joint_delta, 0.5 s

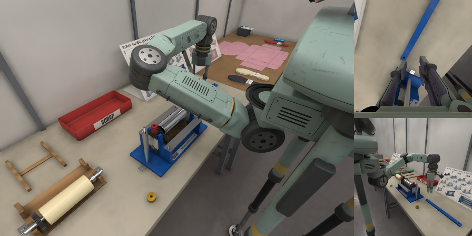R joints -27 110 75 115 66 93 -30, 564 -237 949, 1 -1 -100, -88 -48 0, 31. Torso joints 605. Base. Camera 195 463 1385, 44 -62 -65, -81 -59 3

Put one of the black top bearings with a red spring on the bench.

R252554356581367541186500 B500500500
